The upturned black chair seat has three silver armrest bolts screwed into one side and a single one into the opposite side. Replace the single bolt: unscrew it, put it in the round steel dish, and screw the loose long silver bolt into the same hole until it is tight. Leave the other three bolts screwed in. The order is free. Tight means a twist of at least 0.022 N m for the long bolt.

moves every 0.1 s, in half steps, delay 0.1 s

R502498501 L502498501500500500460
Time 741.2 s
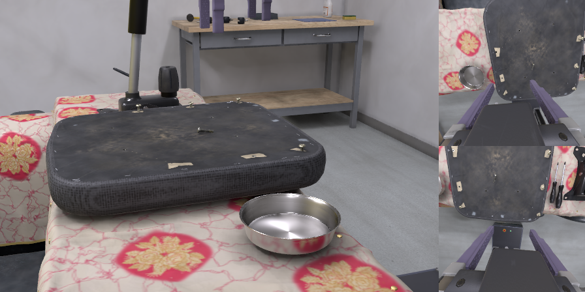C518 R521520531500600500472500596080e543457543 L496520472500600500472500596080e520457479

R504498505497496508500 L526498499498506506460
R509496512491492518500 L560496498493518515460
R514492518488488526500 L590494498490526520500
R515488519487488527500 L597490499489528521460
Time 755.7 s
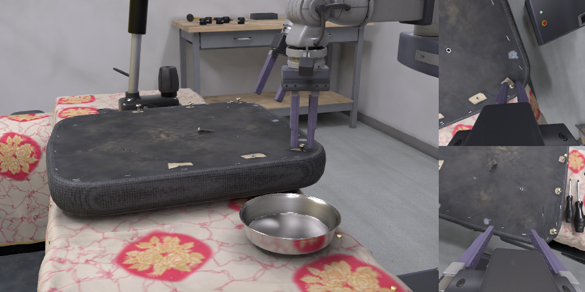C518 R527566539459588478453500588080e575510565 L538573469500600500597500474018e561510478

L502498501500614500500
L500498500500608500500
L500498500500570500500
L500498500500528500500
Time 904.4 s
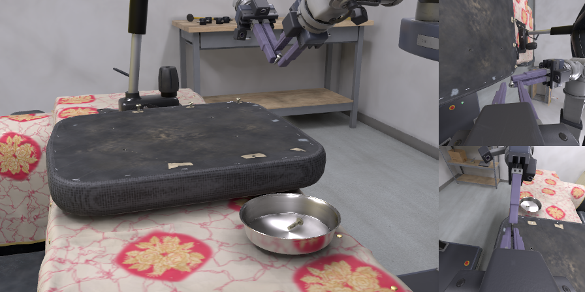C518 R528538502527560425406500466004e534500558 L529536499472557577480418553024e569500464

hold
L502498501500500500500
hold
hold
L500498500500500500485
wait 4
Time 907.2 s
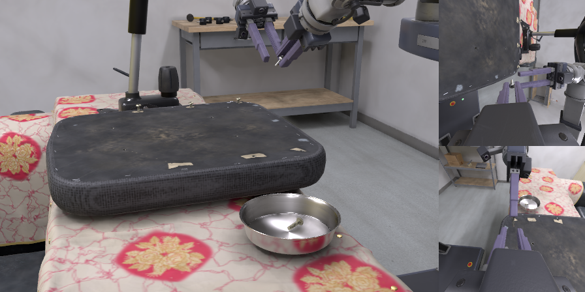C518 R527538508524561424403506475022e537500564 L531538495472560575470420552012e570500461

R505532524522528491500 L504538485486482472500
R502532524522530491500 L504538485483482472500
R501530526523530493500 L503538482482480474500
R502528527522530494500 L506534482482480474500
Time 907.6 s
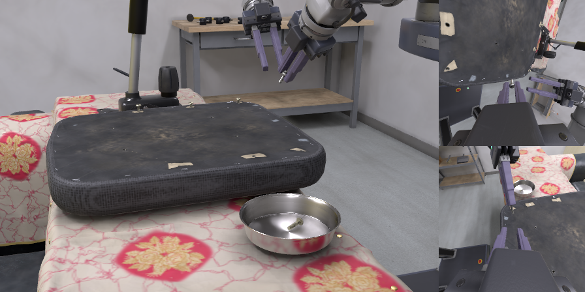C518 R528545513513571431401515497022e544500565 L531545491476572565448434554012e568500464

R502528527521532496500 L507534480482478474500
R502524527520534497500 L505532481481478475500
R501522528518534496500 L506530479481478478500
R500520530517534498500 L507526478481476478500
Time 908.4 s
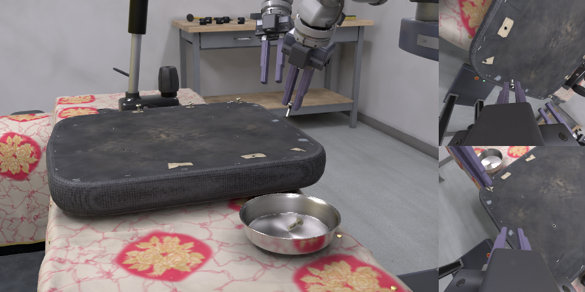C518 R528554524487586451413514548022e560500565 L534558482487592536415470544012e565500471

R497508533510536503500 L508516473478474483500
R499506534509536504500 L508514473479474484500
R499502534509538504500 L511510473478474486500
R500500533508538506500 L509508472477474487500
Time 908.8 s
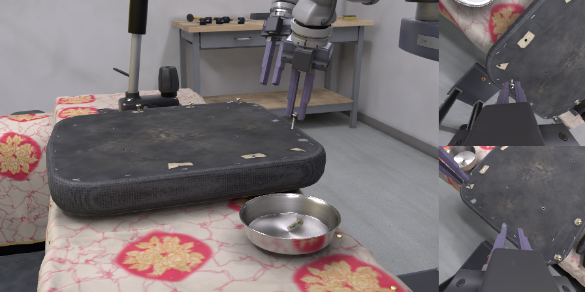C518 R527556531474589463428508569022e567500565 L536561476492598520405487530012e563500475

R499496534507536508500 L509506472477474487500
R499496532506534509500 L508504473479474489500
R499494524504528508500 L507500478483478492500
R499494517502518504500 L504498485488486496500
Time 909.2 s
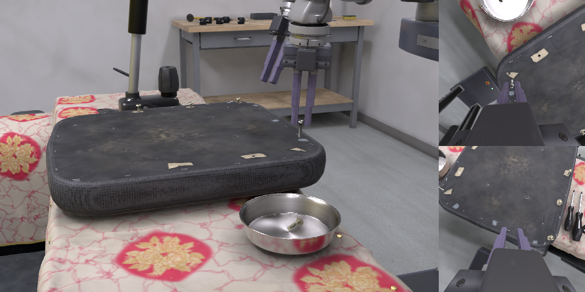C518 R527556537461589475448501585022e574500565 L537563471499600504401498513012e561500478

R500496510500508503500 L503498492
hold
R500500500500500500500
hold
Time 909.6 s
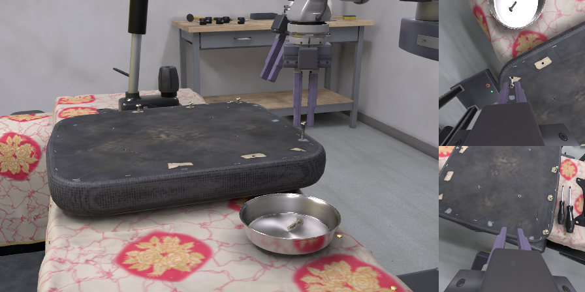C518 R527555539458588478453500588022e575500565 L538563469500600500400500508012e561500478

hold
R502502501 L499502502
R502512501e503514500 L500512500e500514500
R502524501e503528500 L502526501e500528500
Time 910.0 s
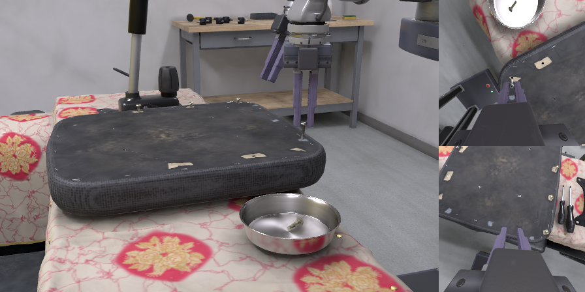C518 R527556539458588478453500588022e575501565 L538563469500600500400500509012e561501478

R500530500e501532498 L502530501e502532501
R500522500e500524500 L500522500e500524500
hold
L502498501
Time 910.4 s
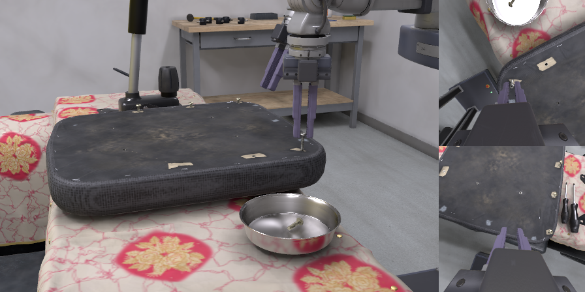C518 R527561539458588478453500588022e575506565 L538568469500600500400500509012e561506478

hold
hold
hold
L500498500
hold
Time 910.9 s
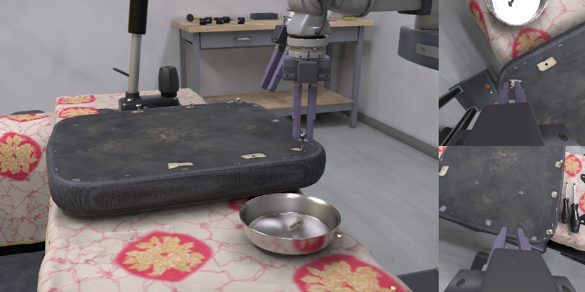C518 R527561539458588478453500588022e575506565 L538568469500600500400500509012e561506479

hold
hold
R500500500 L502500501
hold
R502500501 L500500500
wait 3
L500500500500544500500
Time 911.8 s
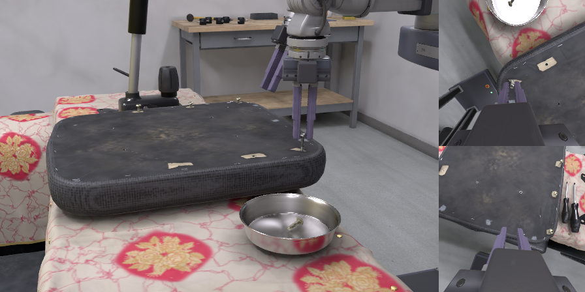C518 R527561539459588478453500588022e575506565 L538568469500600500400500509012e561506478

L500500500500590500500
L500500500500610500500
L500500500500612500500
L500500500500614500500
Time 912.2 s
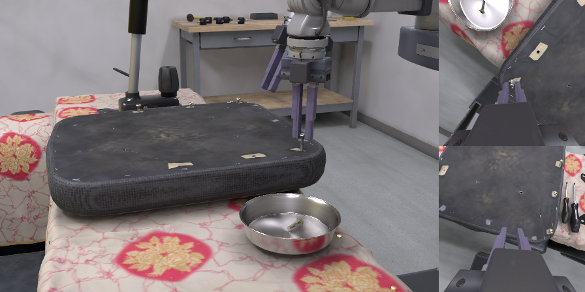C518 R527561539458588478453500588022e575506565 L538569469500600500422500563012e561506478

L500500500498614499500
L500498500498614499500
L500498500500614500500
L500498500500614500500
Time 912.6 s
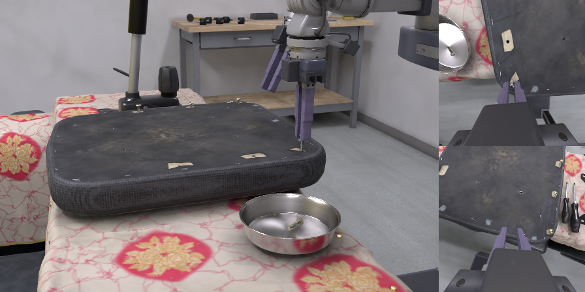C518 R527561539458588478453500588022e575506565 L538569469500600500492500600012e561506478

L502498501500612500500
L502498501500614500500
L502498501500614500500
L502498501500614500500
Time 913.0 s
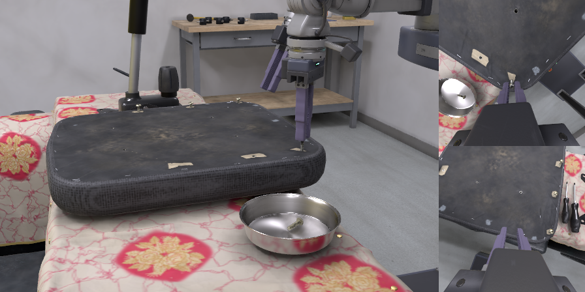C518 R527561539458588478453500588022e575506565 L538569469500600500567500574012e561506478

R500498500 L502498501500612500500
L502498501500614500500
L502498501500614500500
L502498501500614500500
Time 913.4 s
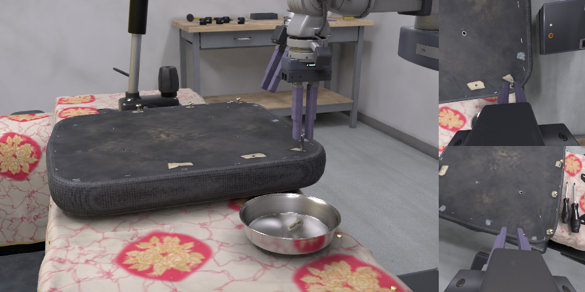C518 R527561539458588478453500588022e575506565 L538569469500600500600500504012e561506478

L502498501500614500500
L502498501500614500500
L502498501500606500500
L502498501500568500500
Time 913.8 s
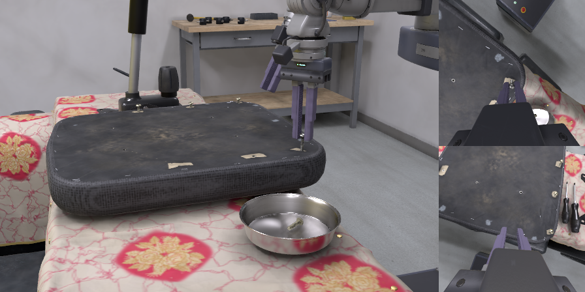C518 R527561539458588478453500588022e575506565 L538569469500600500572500430012e561506478

hold
L502498501500504500500
hold
hold
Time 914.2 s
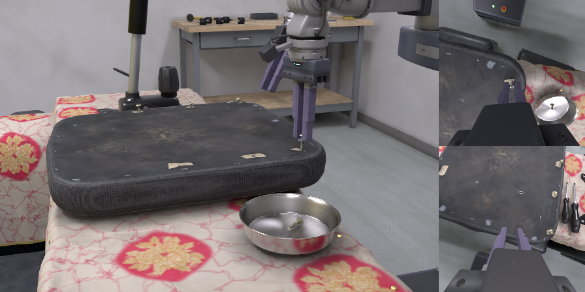C518 R527561539458588478453500588022e575506565 L538569469500600500556500417012e561506478

L502496501
R500496500
hold
R502496501
L502496501
hold
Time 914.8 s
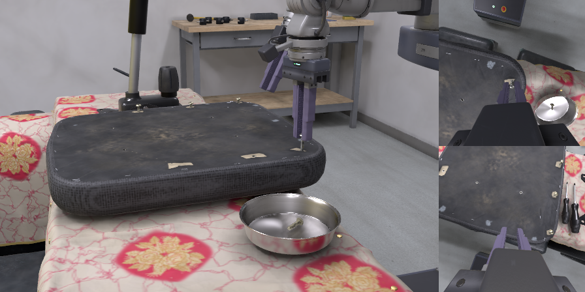C518 R527561539458588478453500588022e575506565 L538569469500600500556500417012e561506478

hold
L502496501500500500508
hold
hold
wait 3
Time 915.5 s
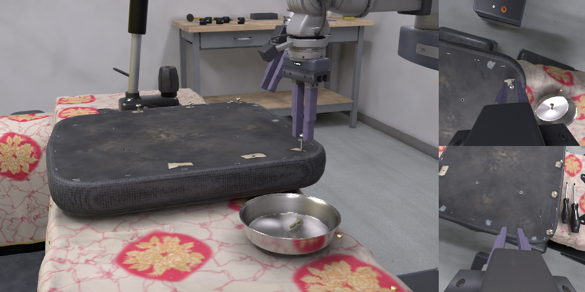C518 R527561539458588478453500588022e575506565 L538568469500600500556500417020e561506478

R500498500 L500498500500480500500
L500498500500436500500
L500498500500400500500
L500498500500386500500
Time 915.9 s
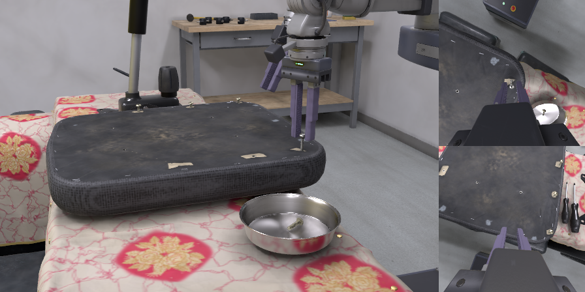C518 R527561539458588478453500588022e575506565 L538568469500600500584500445020e561506478

L502498501500384500500
L502498501500384500500
L500498500500382500500
L500498500500382500500
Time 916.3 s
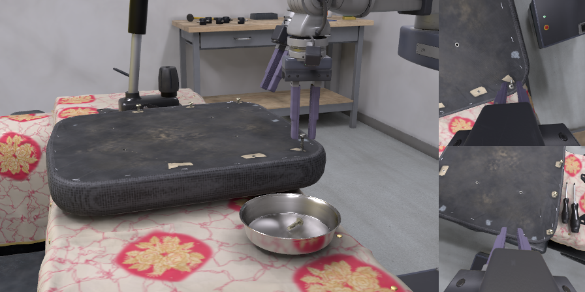C518 R527561539458588478453500588022e575506565 L538568469500600500597500526020e561506478

L500498500500384500500
L502498501500384500500
L502498501500384500500
L500498500500384500500
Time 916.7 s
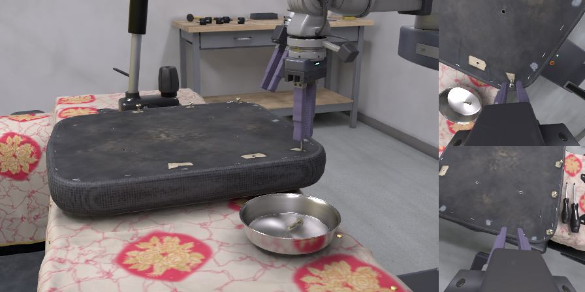C518 R527561539458588478453500588022e575506565 L538568469500600500546500589020e561506478

L500498500500384500500
L500498500500382500500
L500498503500382500500
L500498503500384500500
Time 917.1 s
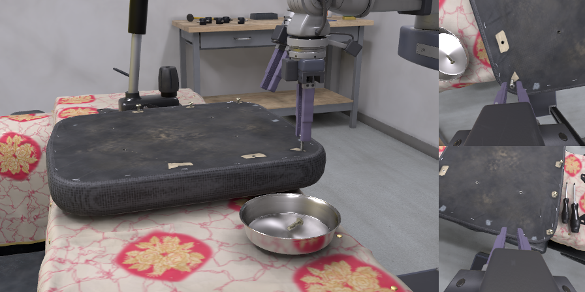C518 R527561539458588478453500588022e575506565 L538568469500600500465500594020e561506479

L500498500500384500500
L501498498502384501500
L500498500502384501500
L502498501500384500500
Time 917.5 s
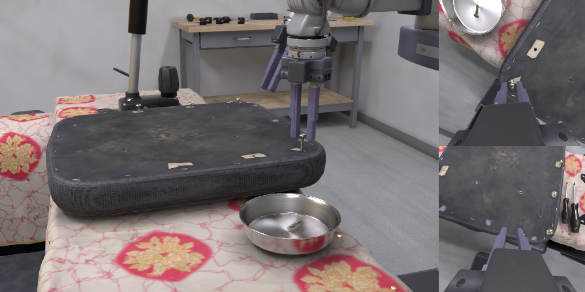C518 R527561539458588478453500588022e575506565 L538568469500600500407500537020e561506478

L500498500500384500500
L500498500500384500500
L500498500500384500500
L502498501500384500500
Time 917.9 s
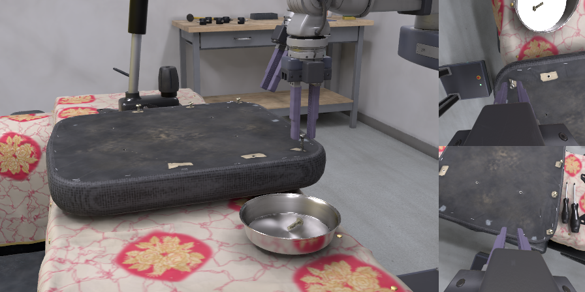C518 R527561539458588478453500588022e575506565 L538568469500600500410500456020e561506478

L502498501500384500500
L500498500499384502500
L500498500499384502500
L499498502500382500500
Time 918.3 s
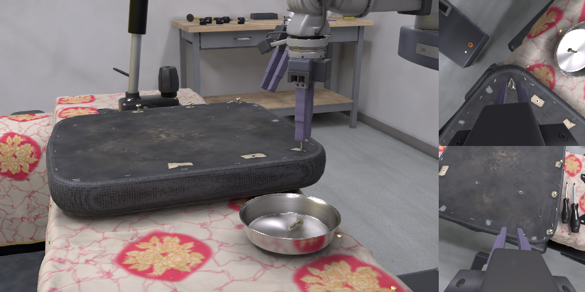C518 R527561539458588478453500588022e575506565 L538568469500600499472499404020e561506479

L500498503502404501500
L500498500500448500500
hold
L500498500500498500500
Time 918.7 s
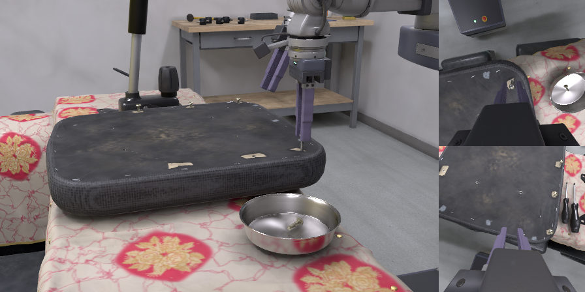C518 R527561539458588478453500588022e575506565 L538568469500600500516500401020e561506478

hold
R500502500 L502500501
R500512500e500514500 L502512501e502514501
R500526500e501528498 L500526500e500528500
R502532501e503534500 L500532500e500534500
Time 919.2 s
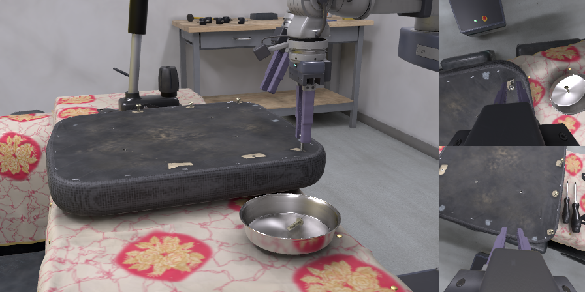C518 R527564539458588478453500588022e575508565 L538571469500600500516500401020e561508478

R502522501e502524501 L500522500e500524500
hold
R500498500
hold
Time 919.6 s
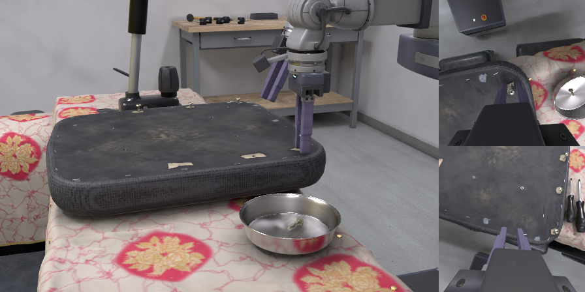C518 R527567539458588478453500588022e575511565 L538574469500600500516500401020e561511478

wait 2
L499498502500502500490
L499498502500512500500
L499498502500550500500
L500498500500590500500
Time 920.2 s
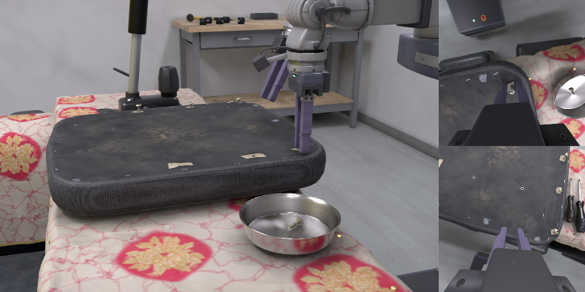C518 R527567539458588478453500588022e575511565 L537574469500600500509500400019e561511478

L500498500500610500500
L502498501500616500500
L502498501500616500500
L500498500500616500497
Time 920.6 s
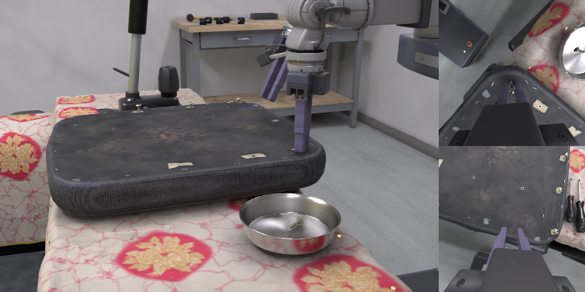C518 R527567539458588478453500588022e575511565 L537574469500600500436500423012e561511479

L500498500500618500500
L500498500500616500500
L500498500500614500500
L500498500500616500500
